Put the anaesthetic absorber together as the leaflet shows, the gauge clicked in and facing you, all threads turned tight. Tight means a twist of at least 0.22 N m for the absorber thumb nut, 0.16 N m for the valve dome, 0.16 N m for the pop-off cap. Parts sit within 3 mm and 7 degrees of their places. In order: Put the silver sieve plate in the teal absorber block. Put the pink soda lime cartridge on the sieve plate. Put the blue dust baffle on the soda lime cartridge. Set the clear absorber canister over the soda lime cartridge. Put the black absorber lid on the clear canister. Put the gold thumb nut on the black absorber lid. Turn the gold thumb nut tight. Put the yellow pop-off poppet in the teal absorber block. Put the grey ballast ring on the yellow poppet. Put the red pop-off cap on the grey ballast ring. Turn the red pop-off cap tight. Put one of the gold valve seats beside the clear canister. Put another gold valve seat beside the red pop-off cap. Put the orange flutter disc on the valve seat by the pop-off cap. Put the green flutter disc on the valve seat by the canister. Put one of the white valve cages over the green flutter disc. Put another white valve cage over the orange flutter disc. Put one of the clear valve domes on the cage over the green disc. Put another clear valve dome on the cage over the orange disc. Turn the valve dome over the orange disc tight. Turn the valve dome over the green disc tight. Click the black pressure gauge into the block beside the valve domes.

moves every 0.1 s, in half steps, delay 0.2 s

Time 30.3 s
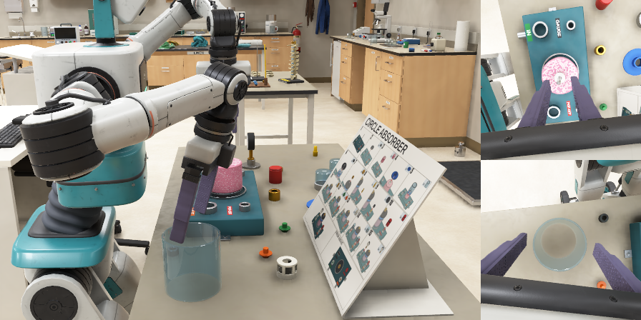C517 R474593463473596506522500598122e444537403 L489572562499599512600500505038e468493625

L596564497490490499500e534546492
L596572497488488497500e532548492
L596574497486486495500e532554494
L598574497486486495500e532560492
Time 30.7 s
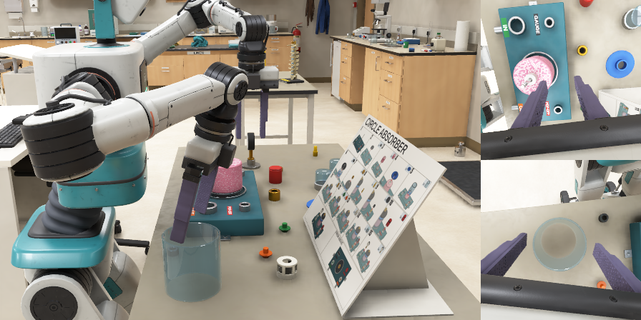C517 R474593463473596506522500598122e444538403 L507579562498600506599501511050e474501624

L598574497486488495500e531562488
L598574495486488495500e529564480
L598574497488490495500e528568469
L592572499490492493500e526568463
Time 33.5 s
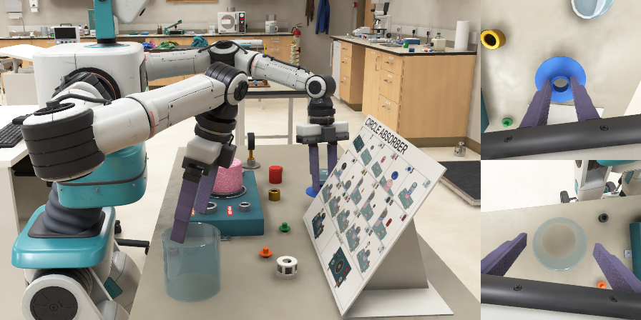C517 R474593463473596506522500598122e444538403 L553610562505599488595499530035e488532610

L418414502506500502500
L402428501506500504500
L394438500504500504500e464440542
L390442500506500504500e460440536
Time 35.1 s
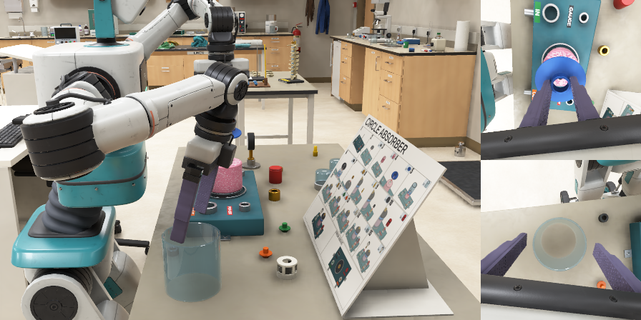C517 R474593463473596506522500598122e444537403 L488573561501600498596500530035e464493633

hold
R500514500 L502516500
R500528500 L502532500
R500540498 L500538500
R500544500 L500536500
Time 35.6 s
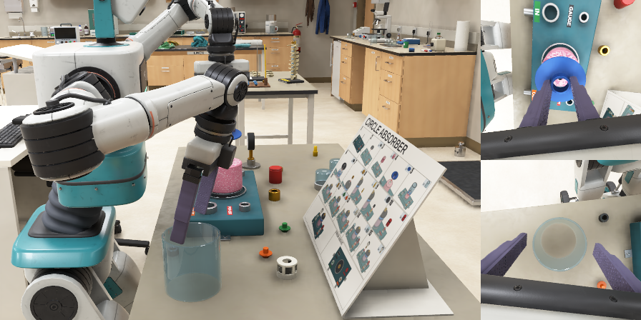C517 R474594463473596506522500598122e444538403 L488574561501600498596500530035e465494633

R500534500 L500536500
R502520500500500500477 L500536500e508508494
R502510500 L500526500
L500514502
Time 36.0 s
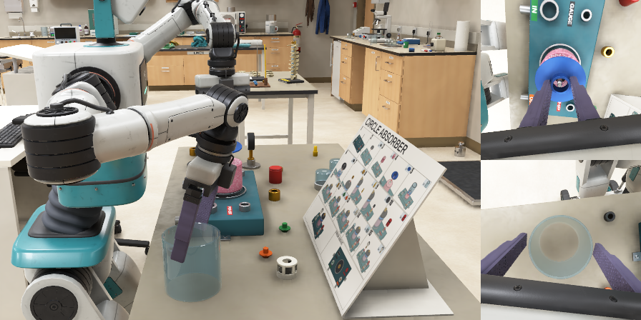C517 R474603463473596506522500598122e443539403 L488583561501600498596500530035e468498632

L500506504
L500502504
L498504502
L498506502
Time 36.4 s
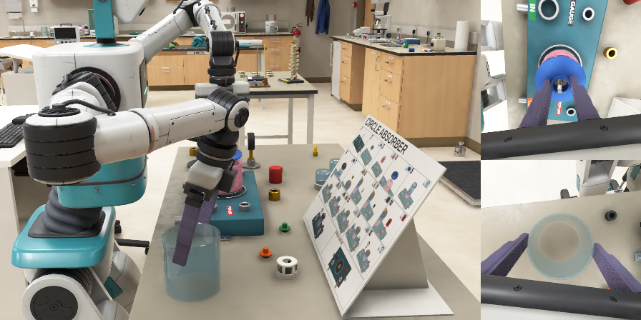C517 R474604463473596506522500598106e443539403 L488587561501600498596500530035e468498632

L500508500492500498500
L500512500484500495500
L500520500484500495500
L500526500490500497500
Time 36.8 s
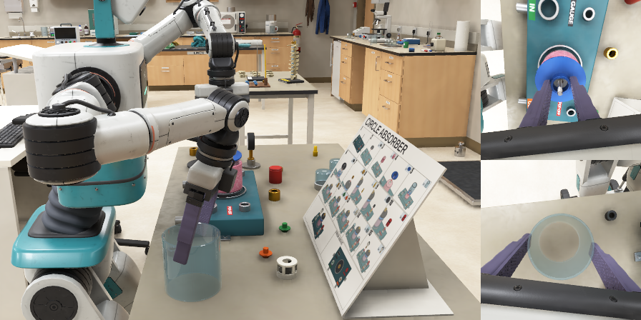C517 R474604463473596506522500598107e443539403 L488588561501600496596500530035e468499634

L498522500
R500500500 L498516500498500500500
L500506502
L500502502
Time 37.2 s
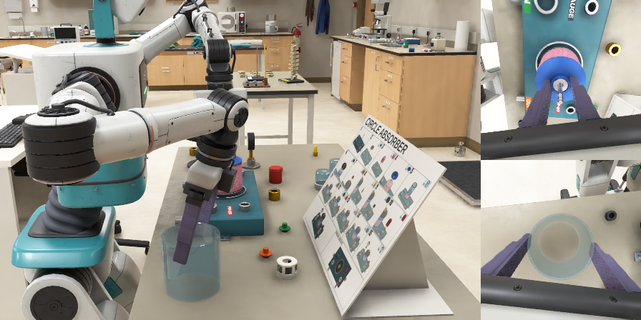C517 R474604463473596506522500598107e443539403 L488591561504599487595500530035e467503639

L498500502
hold
hold
L500500500
R500496500 L500500500502500500513
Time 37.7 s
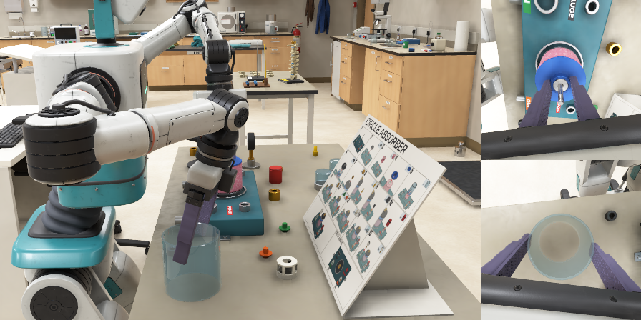C517 R474604463473596506522500598107e443539403 L488591561505599487596500530035e466503640

R500478502
R502454508
R506430536
R510414567
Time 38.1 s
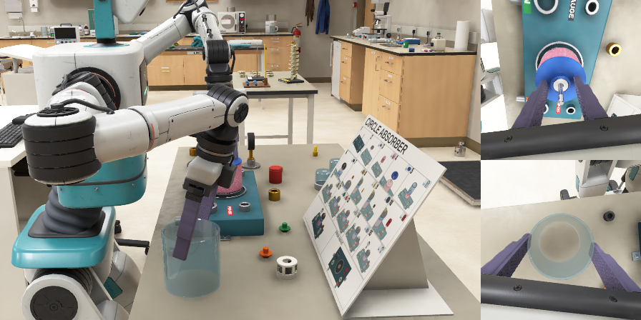C517 R474601464473596506522500597107e443539403 L488591561505599487596499530048e467503640

R513416591e588422537
R514428605 L500498500
R514436611 L500482500e492488502
R516442617 L500460500e486480503
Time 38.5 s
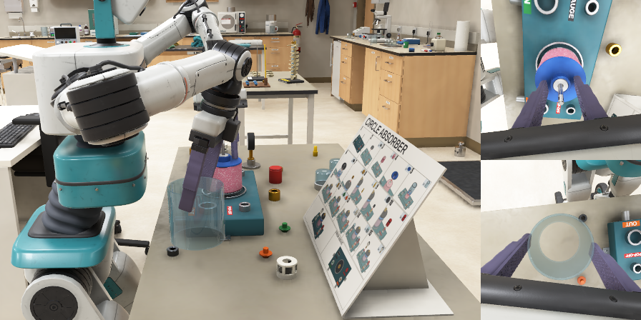C517 R477583479473596505522501598107e457527408 L488591561504599488596499530048e467503639

R518444617 L500436500e480478505
R518446619 L500424504e475478509
R518446619 L495446522500500502500e471488520
R518444619 L490480546502500502497
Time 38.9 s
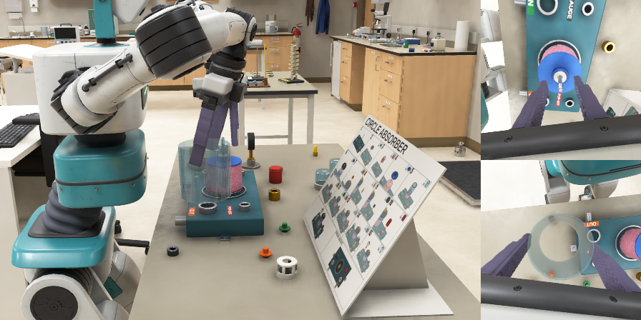C517 R480570505473596505522501598107e476509426 L488581561505599488596499530048e464499640

R518444619e534454606 L484512577
R518446617e524458609 L481532601504500500500
R518448619e518468613 L478544611
R516454617e512478615 L478548609506500502500
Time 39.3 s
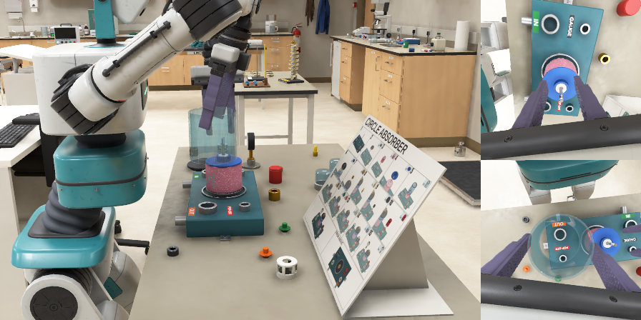C517 R483558531473596505522501598107e486498451 L485578574504599488596500530048e456500649

R516472609e508488607 L478548609508500502500
R515492593e505500590 L478548609508500502500
R509512561 L478548609508500502500
R507526526 L478546609508500502500
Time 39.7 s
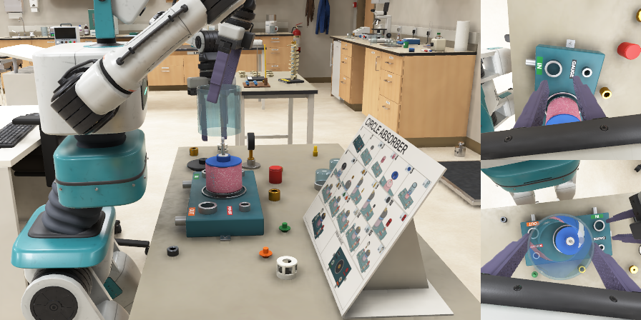C517 R486550556473596505522501598107e489492476 L480588598503600492596500529045e440513666

R506518506 L478546609508500502500
L478548609508500500500
R500500500 L478548611506500500500
L478548611506500502500
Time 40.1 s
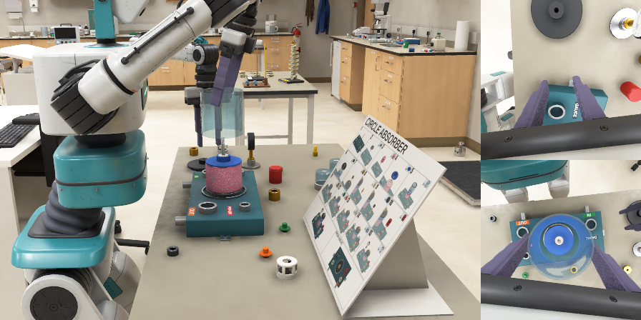C517 R487554562473596506522500598107e490494484 L474599622501600496596500529045e420529675

L481548599506500502500
R500500498 L485544583506500500500
L491534560
L494524534
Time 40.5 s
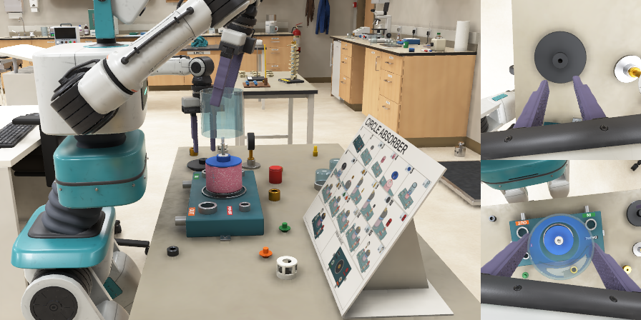C517 R487554562473596506522500598107e490494484 L469610645500600498596501529045e401543675

L499514514
hold
hold
hold
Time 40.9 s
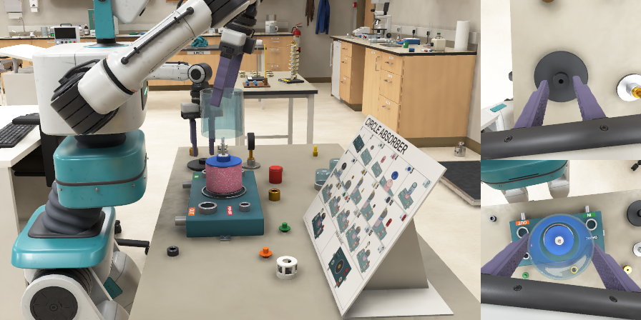C517 R486554562473596506522500598107e490494484 L468615651500600499596500529045e396546674

R500504502
R502508502
R502514500
R500520500
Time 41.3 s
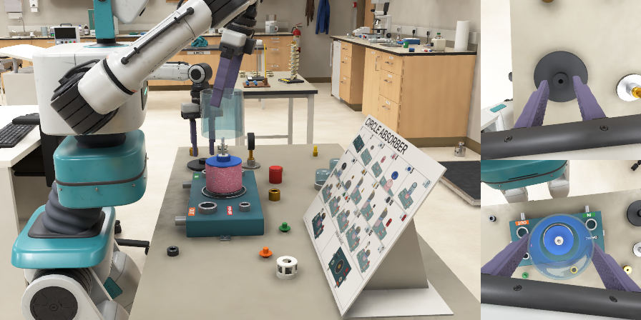C517 R487555562473596506522500598107e490494484 L468614651500600500596500529045e396546674

R500540498
R500564500e512518495
R500584500e516524497
R500594500
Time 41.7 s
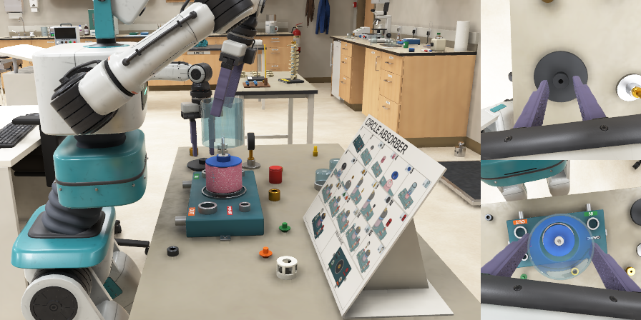C517 R487562562473596506522500598107e492497484 L468614651500600500596500529045e396546674

R500592500
R500580500
R500554500
R500532498
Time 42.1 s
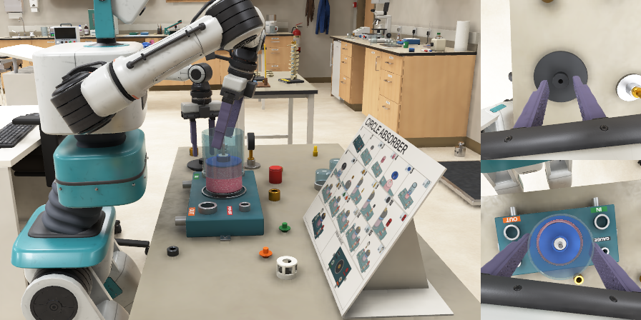C517 R487582562473596506522500598107e496504484 L468614651500600500596500529045e396545674

R500514500
R500506500
hold
hold
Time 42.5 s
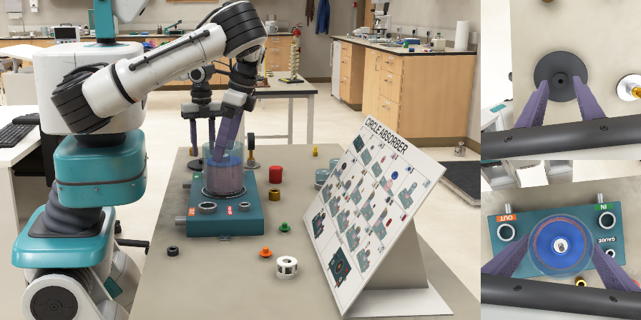C517 R487589562473596506522500598107e498508485 L468614651500600500596500529045e396545674

hold
R500506500 L500516500
R498512500e498498502 L500530500
R498516500 L500532500
R500516502 L500524498
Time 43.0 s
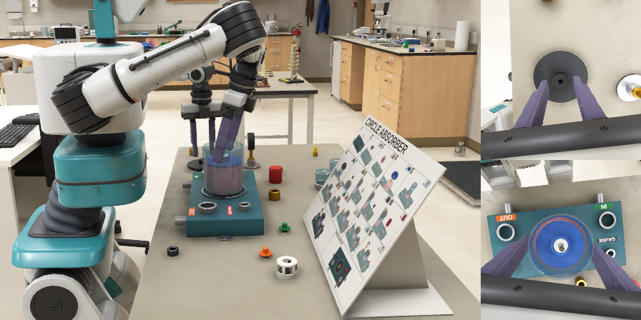C517 R487590562473596506522500598107e498508485 L468616651500600500596500529045e396545674

L500512500
R500502500 L500504500
hold
L500500500500500500477
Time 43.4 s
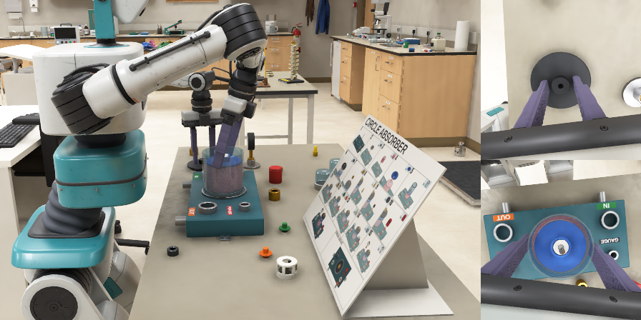C517 R486593562473596506522500598107e498509486 L468621651500600500596500529045e397545674

L500500500
hold
hold
hold
hold
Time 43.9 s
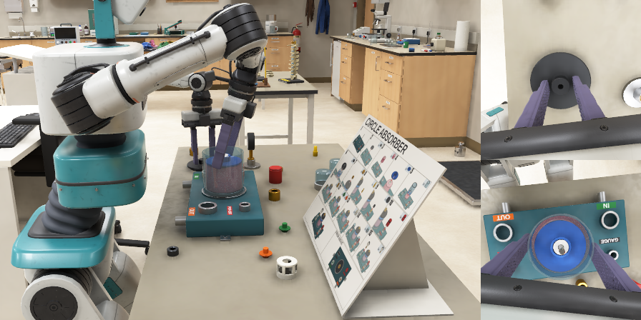C517 R486593562473596506522500598107e498509486 L468621651500600500596500529033e397545674

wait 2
R500500500500500500514 L500480498
L500456494
L508430470
L513414443
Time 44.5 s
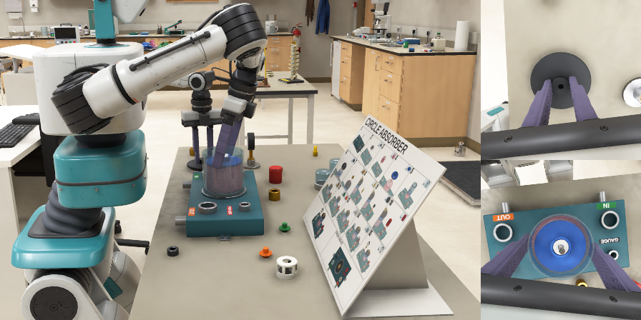C517 R486593562473596506522500598107e498509486 L468618651500600500596500529031e396545674

L516416421
R500498498 L519426405
R500480500 L522436397
R500460498 L524442393
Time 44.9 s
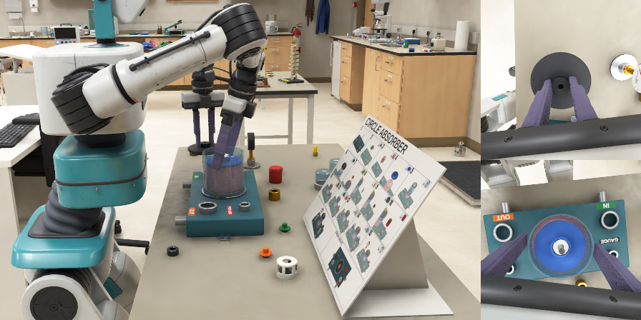C517 R486593562473596506522500598121e498509486 L470603639501600500596499529031e404540676

R505440490500500498500 L522444391e604424474
R511430479500500496500 L522444389e602418459
R525452449498500494500 L524444389e599420447
R538484418498500494500 L524444389e594426435
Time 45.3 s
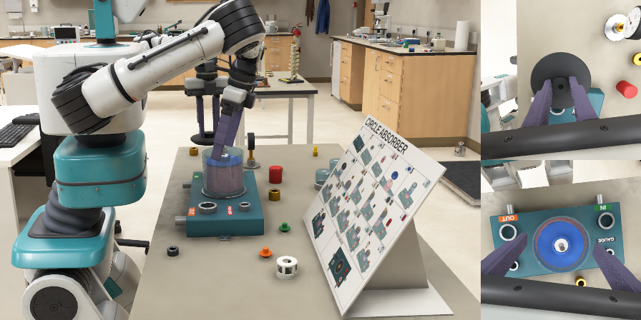C517 R487585561474596506522500598121e497505484 L475589616500600501596500529031e427525673

R550514399498500492500 L524442389e584430426
R552532395497500490500 L524442389e577436418
R552540395495500488500 L524446389e569442412
R552542393495500486500 L524454391e561452407
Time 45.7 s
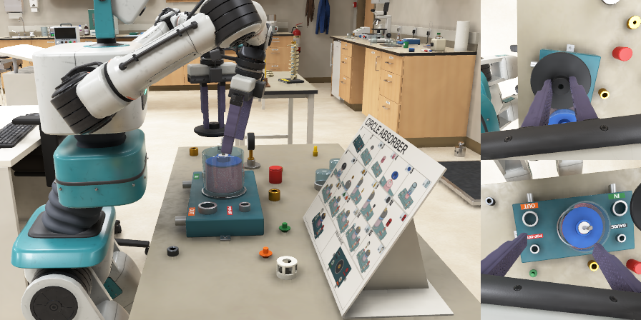C517 R497581542480598505522499597121e494503464 L481575589500600501596500529031e452504655

R552542393495500486500 L521474401e551466415
R552540395495500486500 L517494417e542482428
R552540395497500488500 L511514449e528496455
R552540397497500488500 L505524478e515504481
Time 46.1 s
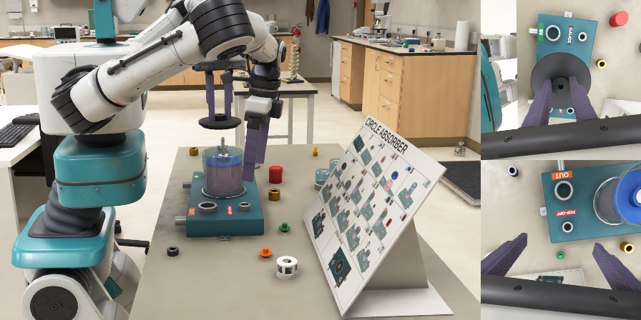C517 R507589522489599503522500597121e491506450 L486567569500600501596500529031e462497640

R545542406497500490500 L502516494
R538540420496500494500
R527534443496500496500 L500500502
R516524471
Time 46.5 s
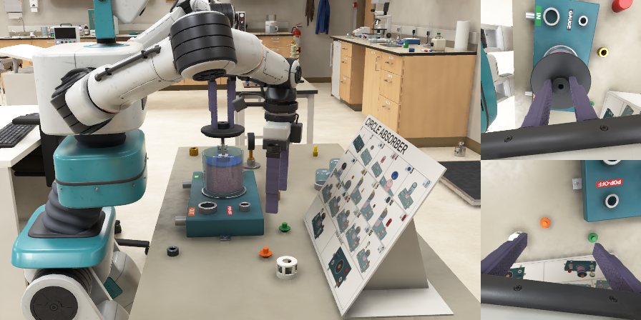C517 R518598499498600501522499598121e485512434 L487571561500600500596500529031e466497633

R507512488e498498498
hold
hold
hold
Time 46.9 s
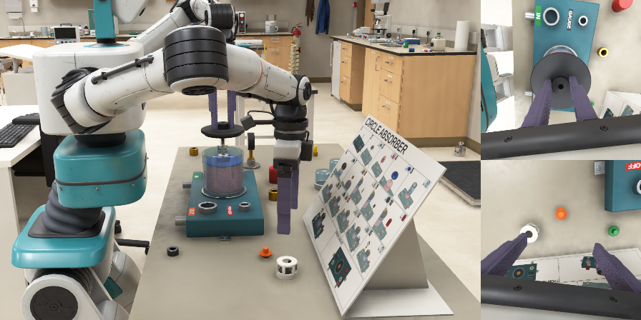C517 R523604491499600500522500598121e483515430 L487571562500600500596500529031e466497634

L500504500
L500510500
L500516500
L500520500
